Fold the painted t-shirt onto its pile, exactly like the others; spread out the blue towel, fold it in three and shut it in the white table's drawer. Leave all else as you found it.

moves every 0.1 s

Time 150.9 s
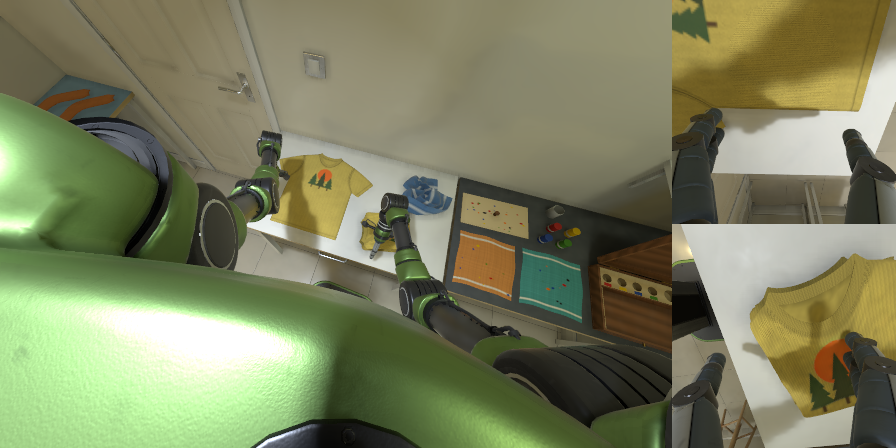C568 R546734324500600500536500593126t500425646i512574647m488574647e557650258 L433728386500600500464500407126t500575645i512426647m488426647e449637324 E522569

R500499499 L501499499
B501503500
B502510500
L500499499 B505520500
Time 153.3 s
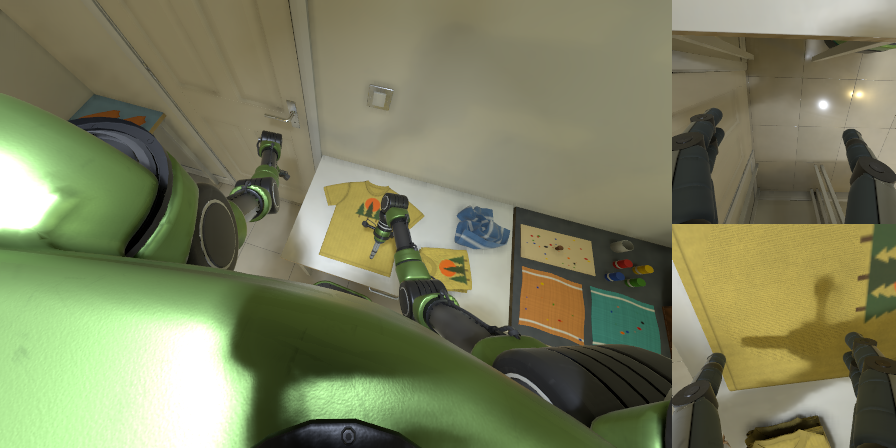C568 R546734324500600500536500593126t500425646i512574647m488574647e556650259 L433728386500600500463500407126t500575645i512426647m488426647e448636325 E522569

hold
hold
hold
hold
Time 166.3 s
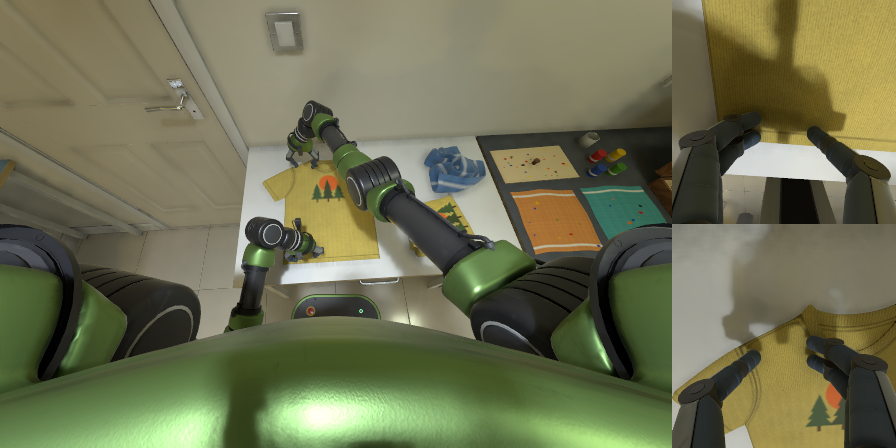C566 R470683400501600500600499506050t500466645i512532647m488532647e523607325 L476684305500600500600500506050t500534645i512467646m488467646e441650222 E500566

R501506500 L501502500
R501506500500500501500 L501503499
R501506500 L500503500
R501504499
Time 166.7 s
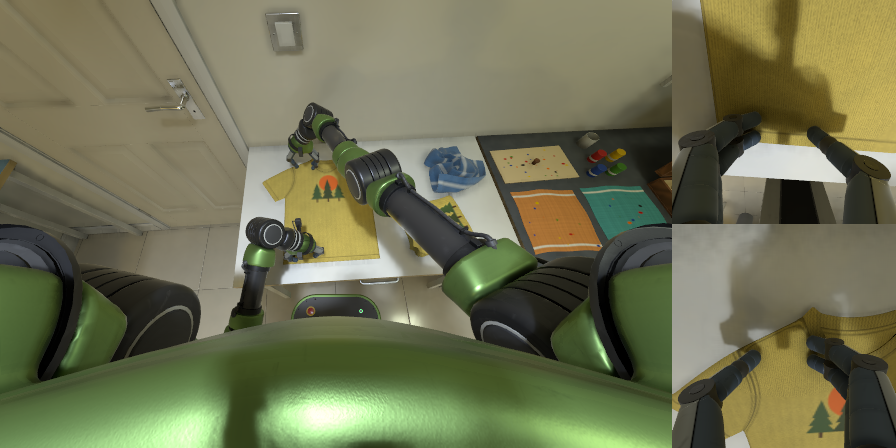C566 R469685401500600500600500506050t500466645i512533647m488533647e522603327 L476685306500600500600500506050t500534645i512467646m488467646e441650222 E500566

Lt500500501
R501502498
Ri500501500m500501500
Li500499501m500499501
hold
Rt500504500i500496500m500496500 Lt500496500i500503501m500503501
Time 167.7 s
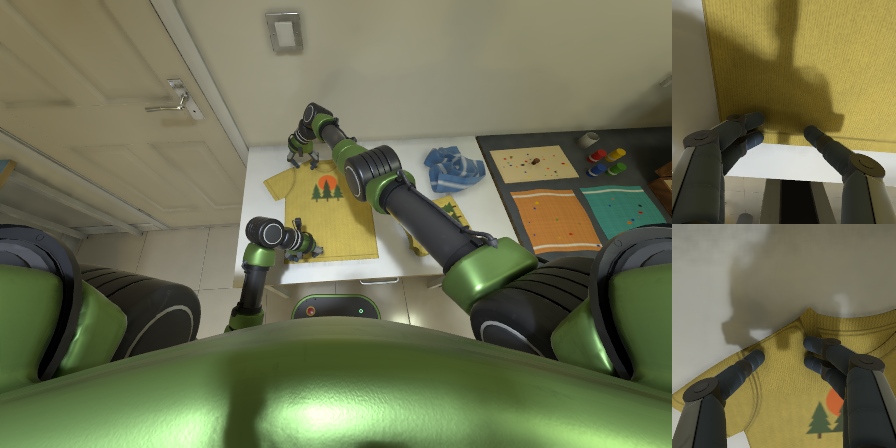C566 R469685401500600500600500506041t500471645i512529646m488529646e521601328 L475685306500600500600500506043t500530646i512470647m488470646e441650223 E500566

R501502498t500520494i500485497m500485497 Lt500479493i500516496m500515496
Rt500526490i500480494m500479494 Lt500473490i500521494m500521494
Rt500523490i500480494m500480494 Lt500478491i500519495m500519495
Rt500515494i500485495m500485495 Lt500485494i500515496m500515496
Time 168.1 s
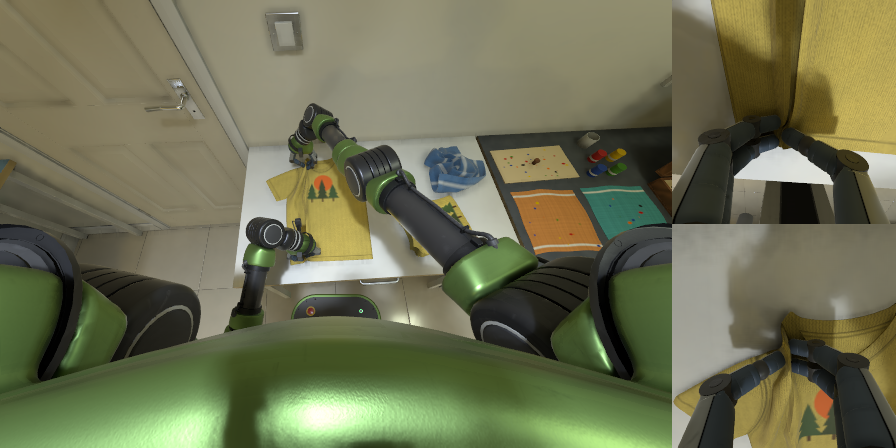C566 R469686400500600500600500506001t500493638i512512642m488512642e521601327 L475686306500600500600500506001t500506637i512488642m488488642e441650222 E500566

Rt500506500i500492499m500492499 Lt500494500i500509499m500508499
Rt500510497i500490497m500490497 Lt500492499i500510498m500510498
Rt500512495i500488496m500488496 Lt500489496i500511496m500511496
Rt500514494i500486495m500486495 L501500499t500488494i500513495m500513495
Lt500487494m500513495
Rt500514493i500485494m500485494 Li500513495
Rt500515493 Lm500513495
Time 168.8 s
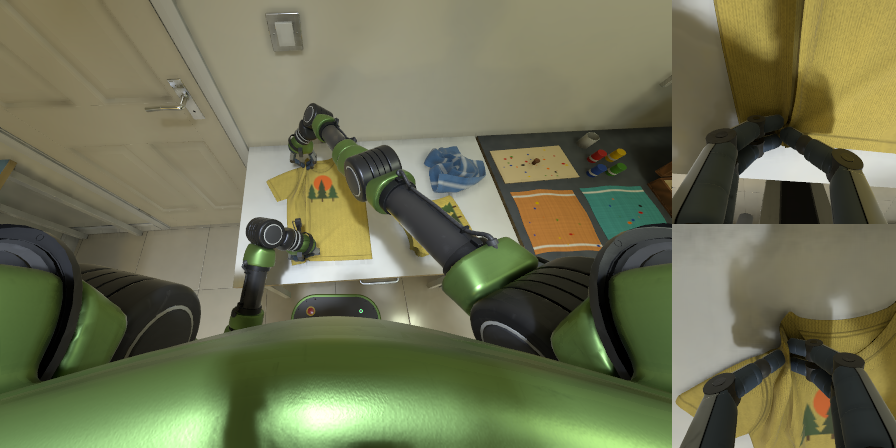C566 R469685400500600500600500506000t500493641i512511644m488511644e521601327 L476685306500600500600500506000t500504640i512492644m488491644e441650222 E500566

Rt500515492m500484493 Lt500486493i500514494m500514494
Lm500515494
Ri500484493 Li500515494
Lt500485492m500515493
Li500515493
Rt500516492 Lm500515493
hold
R501499498 L501500499
R501496498 L501497499
R501492498 L500493499
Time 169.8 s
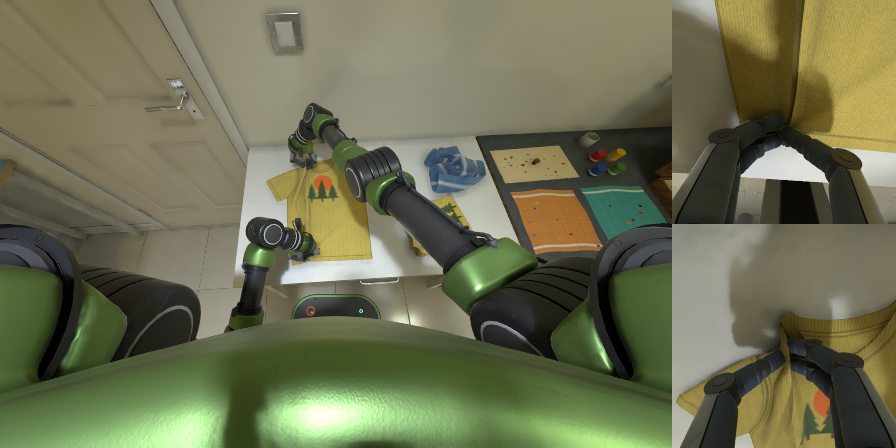C566 R469685400500600500600500506000t500493641i512511645m488511645e522602327 L476685306500600500600500506000t500504640i512492644m488492644e441650222 E500566

R501487499 L500488499i500515493
R501483498 L500483499
R501480499 L501481499
R501481498 L501482499m500515493
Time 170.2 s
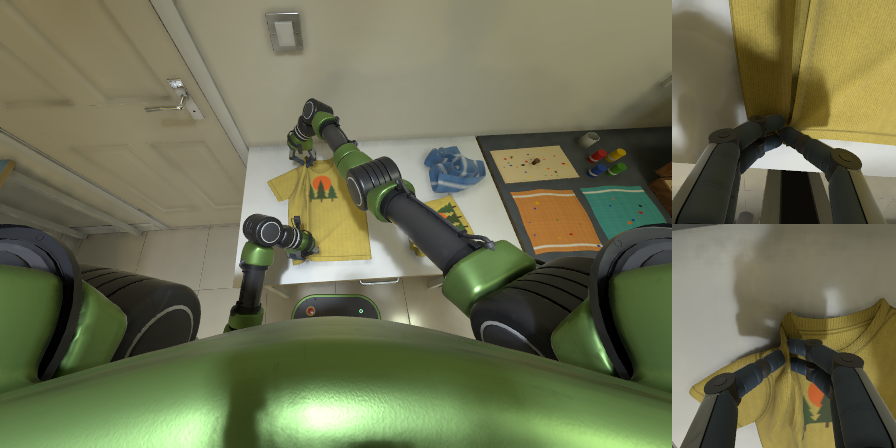C566 R469680400500600500600500506000t500493641i512511645m488511645e523607325 L475680305500600500600500506000t500504640i512492644m488492644e441651223 E500566

R501484499 L501485499
R501489498 L501490499t500484492
L501494499
hold
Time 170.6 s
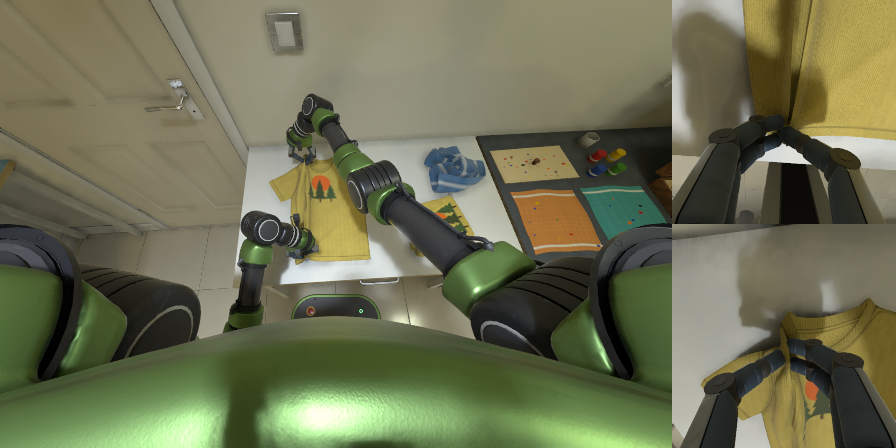C566 R469677400500600500600500506000t500493641i512511645m488511645e523609323 L476677305500600500600500506000t500504641i512492645m488492645e442651225 E500566

Rm500483493 Lt500484491i500516492m500516492
Lm500517492
hold
Ri500483493
Rt500517491m500483492
hold
R501499500
hold
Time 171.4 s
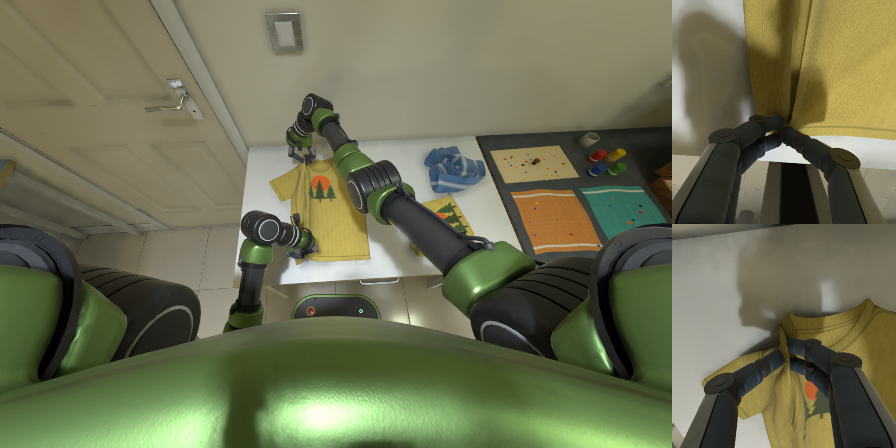C566 R469677400500600500600500506000t500493641i512510645m488510645e523609324 L476677305500600500600500506000t500504641i512492645m488492645e442651225 E500566

hold
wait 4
R501498499 L500499499
R501494499e500495501 L500495499e501497502
R501488499e500489501 L500489499e501491502
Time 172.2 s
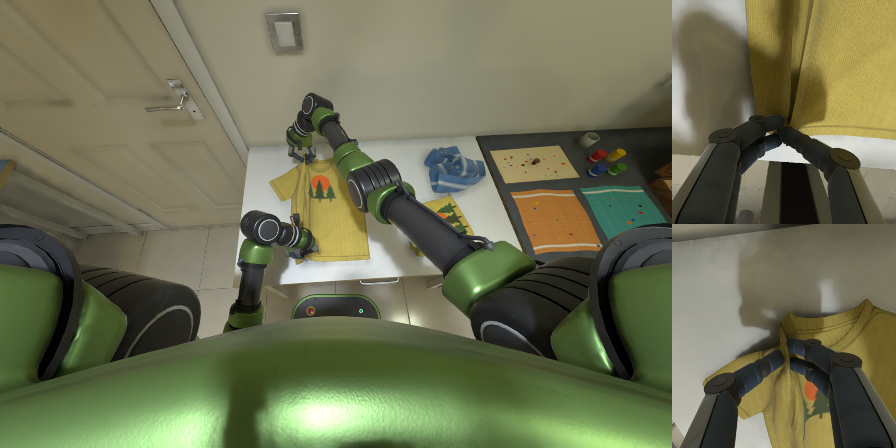C566 R469677400500600500600500506000t500493641i512510645m488510645e523609324 L475677305500600500600500506000t500504641i512492645m488492645e442651225 E500566

R501481498e500481501 L501482499e501483502
R501475498e500475501 L501475499e500477502
R501468498e500472500 L501469499e501474503
R501465498e500471500 L501466499e501473504
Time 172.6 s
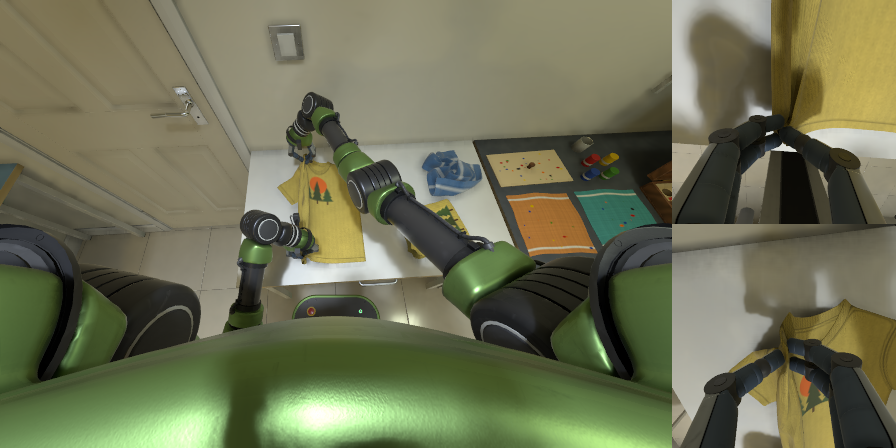C566 R469676400500600500600500506000t500493641i512510645m488510645e523610324 L476676305500600500600500506000t500504641i512492645m488492645e442652225 E500566

R500466499e500470500 L501467499e501472503
R500469499e500470501 L501469499e501472502
R500470499e500470501 L501470499e501472502
R501470499e500470501 L500470499e501472502
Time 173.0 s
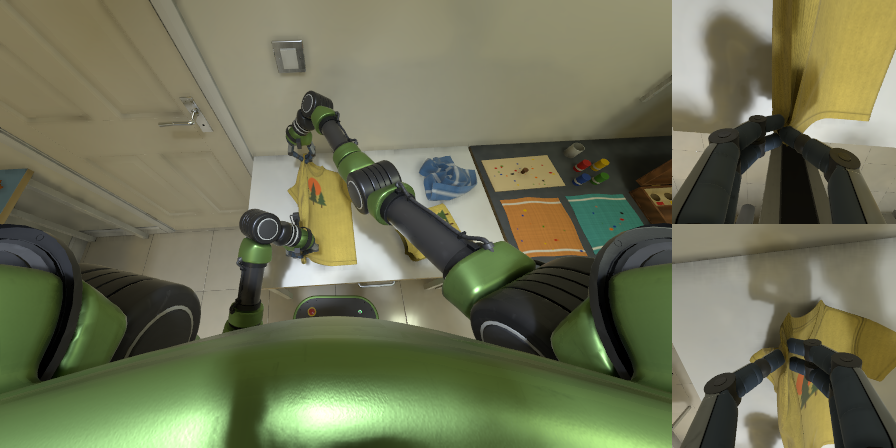C566 R469675400500600500600500506000t500493641i512510645m488510645e523610323 L476675305500600500600500506000t500504641i512492645m488492645e442652226 E500566

R501471499e500470501 L500471499e501472502
R501470499e500470501 L500471499e501472502
R501472498e500470501 L501473499e500472501
R501471498e500470501 L501472499e500472501
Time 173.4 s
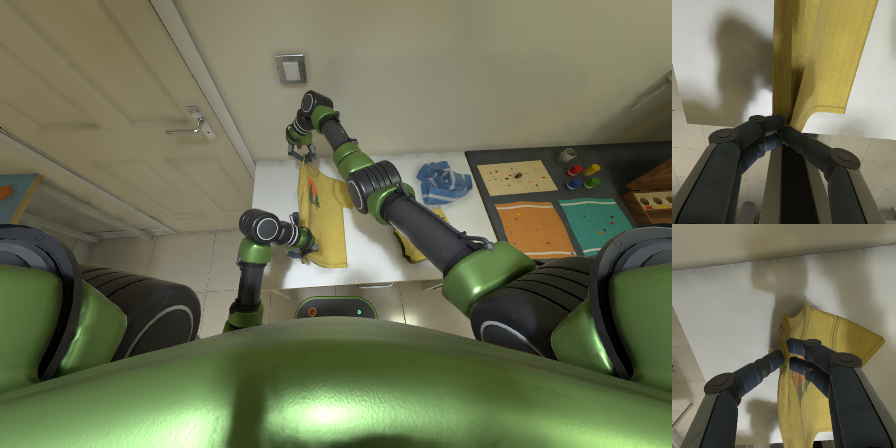C566 R469675400500600500600500506000t500493641i512510645m488510645e523610323 L475675305500600500600500506000t500504641i512492645m488492645e442653226 E500566

R501471498e500469501 L501472499e500472501
R501470499e500469501 L501470499e500472502
R501470499e500469501 L501471499e500472502
R501471499e500469501 L501472499e500472501
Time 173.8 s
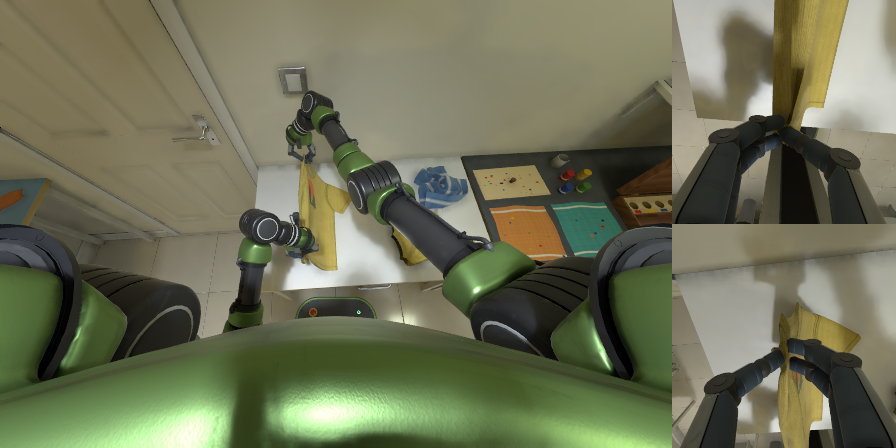C566 R469675400500600500600500506000t500493641i512510645m488510645e523610323 L476675305500600500600500506000t500504641i512492645m488492645e442652226 E500566

R501471499e500469501 L501472499e500472501
R501471498e500469501 L501472499e500472501
R501473498e500468502 L501473499e500471500
R501477498e499468502 L501478499e500471499
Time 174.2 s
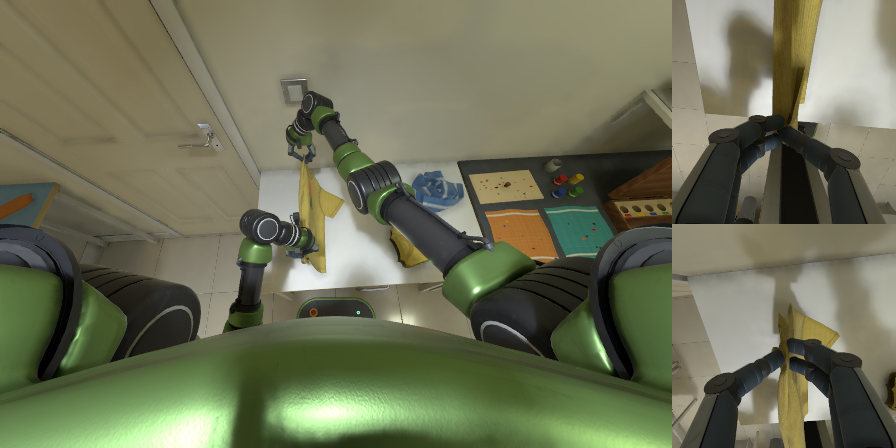C566 R469675400500600500600500506000t500493641i512510645m488510645e523610323 L476675305500600500600500506000t500504641i512492645m488492645e442653225 E500566

R501484499e499475502 L500485499e500479499
hold
L500496499
hold
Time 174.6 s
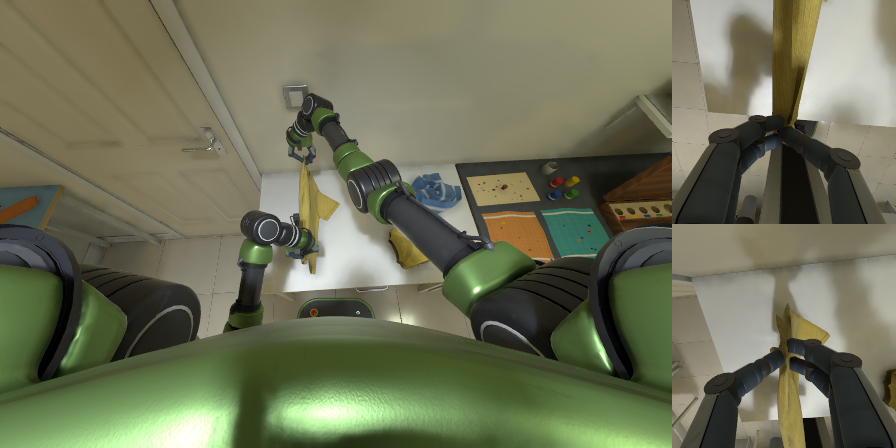C566 R469677400500600500600500506000t500493641i512510645m488510645e523608324 L475677306500600500600500506000t500504641i512492645m488492645e442651225 E500566

L501498499
R501498498
hold
hold
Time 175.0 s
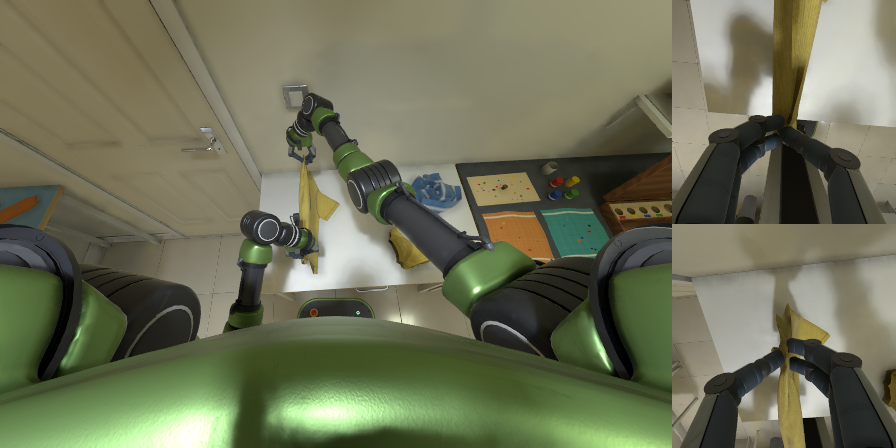C566 R469677400500600500600500506000t500493641i512510645m488510645e523609324 L475677305500600500600500506000t500504641i512492645m488492645e442651225 E500566

hold
hold
hold
hold
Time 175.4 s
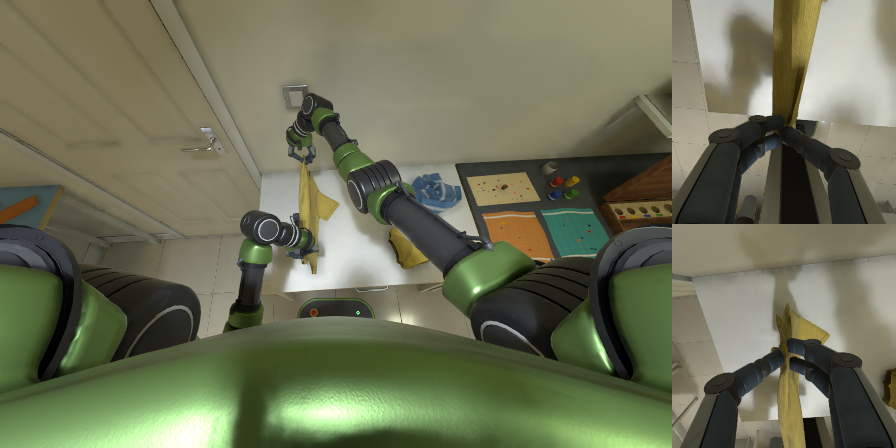C566 R469677400500600500600500506000t500493641i512510645m488510645e523609323 L476677305500600500600500506000t500504641i512492645m488492645e442651225 E500566

hold
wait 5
R502498499 L500499499
R503497500501501500500 L499498500501501501500
R506496502501503500500 L497497501502503502500
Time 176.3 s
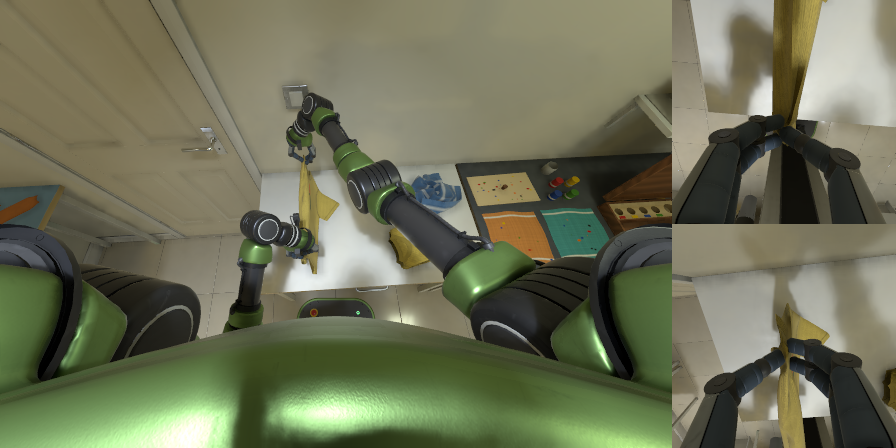C566 R470676400500600500600500506000t500493641i512510645m488510645e523609323 L475676305500600500600500506000t500504641i512492645m488492645e442651225 E500566

R509495504502505501500 L495495503504505503500
R512493506502506501500 L492493505505506504500
R514492508503508501500 L489492507507508504500
R516491508503509501500 L488491509508509505500
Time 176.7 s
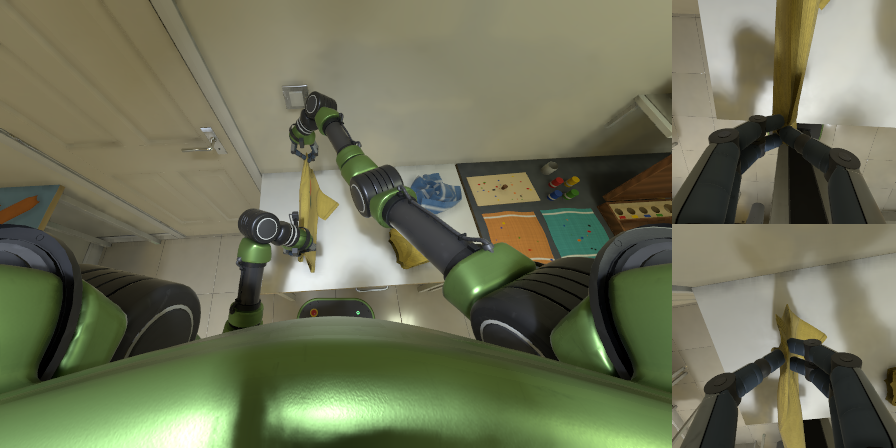C566 R472675402499600502600501500000t500493641i512510645m488510645e525612322 L473675307496600505600504500000t500504641i512492645m488492645e442651226 E500566

R517490509504509501500 L486491510508509505500
R517490508504509501500 L486491511508509506500
R517490508504510501500 L485491512508510506500
R517490508504510501500 L485491513509510507500
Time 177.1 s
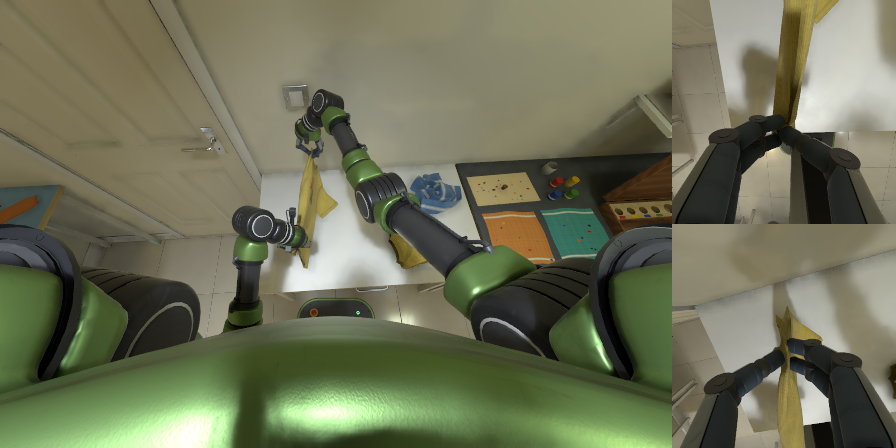C566 R477672406498600506599502490000t500493641i512510645m488510645e529616320 L468672311492599514599510491000t500504641i512492645m488492645e443652227 E500566

R518491508503510501500 L484491514509510507500
R518490507503510501500 L484491514510510508500
R518491507503510502500i500483492 L483491515511511509500
R518490507503510502500 L482491516512511510500
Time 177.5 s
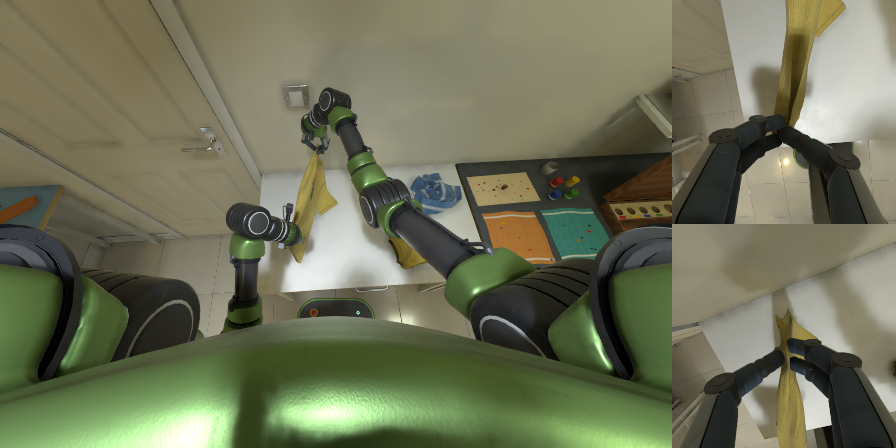C566 R483669409498600510598504479000t500493641i512510645m488510645e531620318 L463670316486596526596519481000t500504641i512492645m488492645e444652228 E500566

R518490507503510502500 L482490517512512510500
R518490506503509502500 L481490518512511510500
R518490507503509502500 L481491519512511510500
R519491506503510502500 L480492520512511510500i500516492
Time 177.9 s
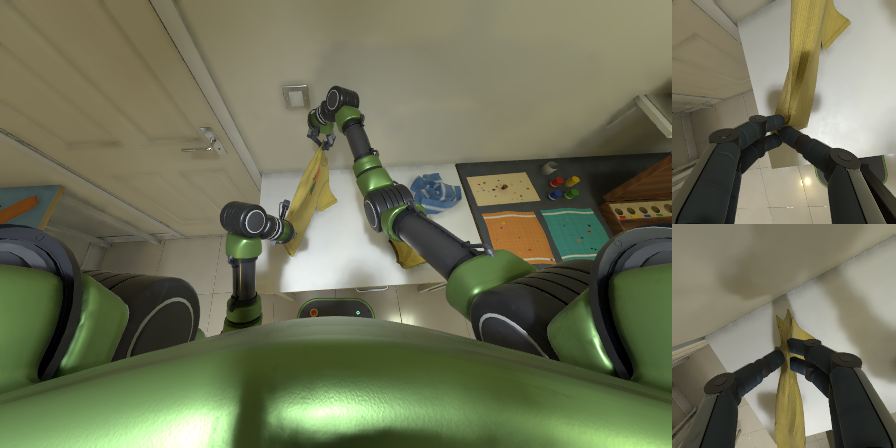C566 R488667411497599513595507470000t500493641i512510645m488510645e534623317 L456667322480590540591532473000t500504641i512492645m488492645e445652229 E500566

R519491506503510502500 L480492521513511511500
R518490505503510502500 L480491522513511511500
R518490505503510502500 L480491522513511511500
R518490504503510502500 L480491522512511510500
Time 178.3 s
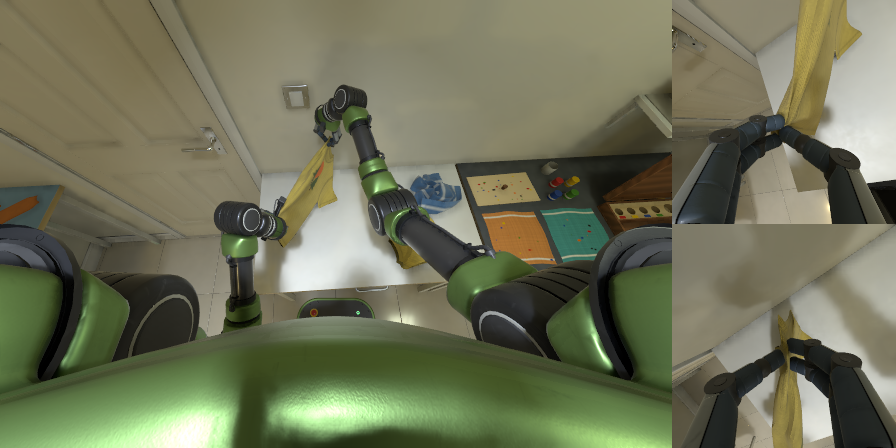C566 R494664413496599516591510460000t500493641i512510645m488510645e537625315 L450664330476581554583546468000t500504641i512492645m488492645e446652229 E500566

R518490503503510502500 L480491523512511510500
R517490502503509502500 L481491523512511510500
R516490500503509502500 L482491524511511511500
R516490498503510502500 L482491524509510513500
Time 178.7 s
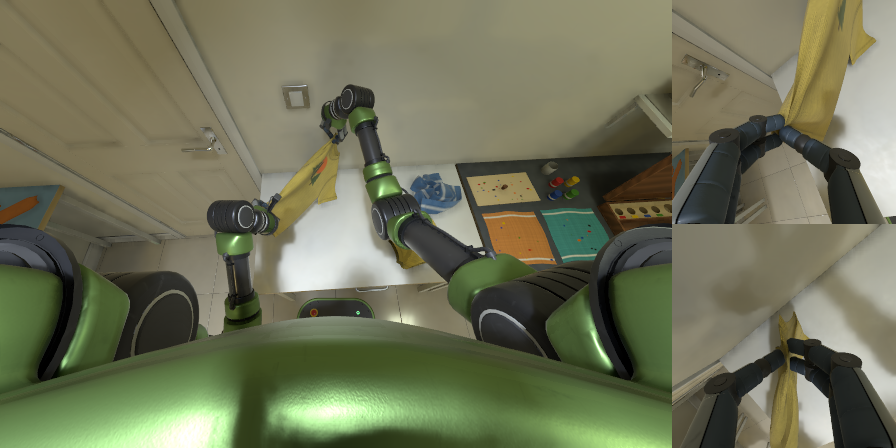C566 R499661415496598520586514451000t500493641i512510645m488510645e539628313 L443661338476570567573559465000t500504641i512493645m488492645e448653231 E500566

R516489497503510502500 L483490525506509514500
R516489496503510503500 L483490526504508515500
R516489495504510503500 L483489528503507516500
R516489493504511504500 L483489529502506516500
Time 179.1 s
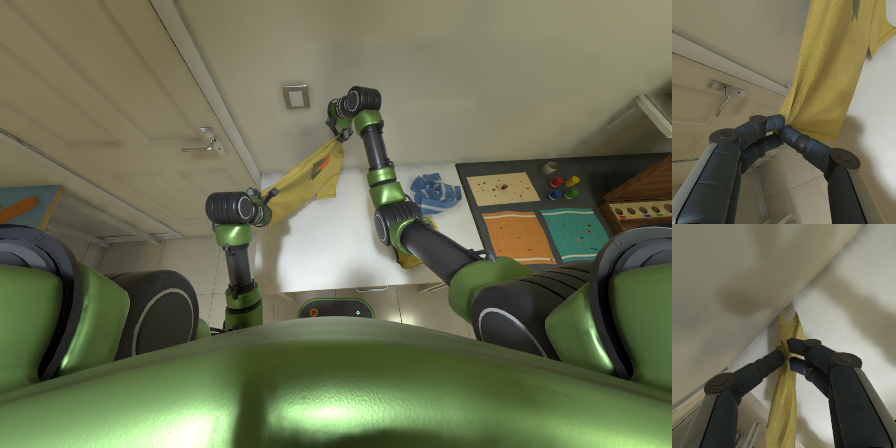C566 R504658414495597524580518442000t500493641i512510645m488510645e541631310 L438658347472562573559571462000t500504641i512493645m488492645e448654238 E500566

R516489491504511504500 L484489530502506517500
R515489491503510504500 L485489529502507516500
R514489490503510503500 L485489529503507516500
R514489491503510503500 L485489529503507516500
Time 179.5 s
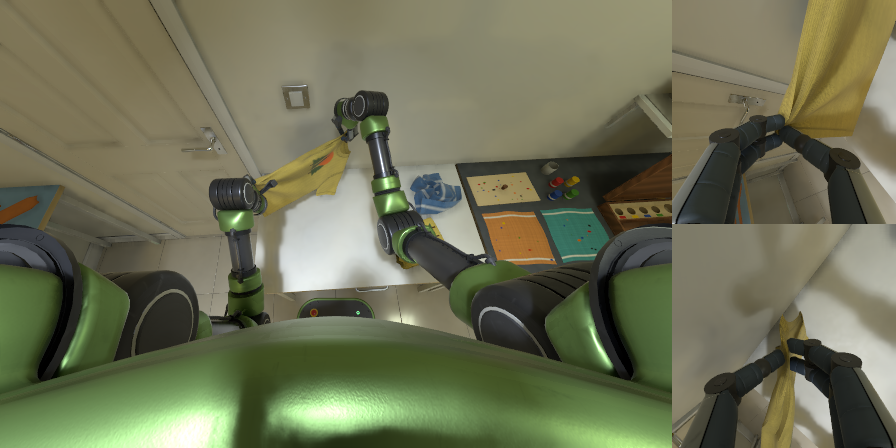C566 R508655412494596528572523435000t500493641i512510645m488510645e544635306 L432655356467555577543581460000t500504641i512493645m488492645e447655247 E500566

R513489490504510503500 L486489530503507516500
R511489491504510504500 L487490530502507516500
R509490491504510504500 L488490530502507516500
R507490492503510504500 L489491529502507513500
